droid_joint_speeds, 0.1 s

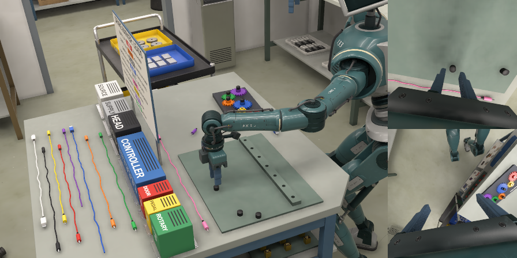R joints 157 42 -120 98 -42 104 -131, 355 -218 351, 0 0 -100, 0 100 0, 110. L joints 87 77 -84 55 88 -92 19, 410 658 55, 1 0 -100, -65 76 0, 32. Torso joints 332. Base. Camera -63 1774 986, 37 -77 -52, -92 -38 -8

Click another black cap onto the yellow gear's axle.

[0.00, -0.01, 0.00, -0.01, 0.00, 0.00, 0.00, 0.00, -0.16, 0.00, -0.02, -0.02, 0.07, 0.16, -0.01, 0.71, 0.000, 0.000, 0.000, 0.00]
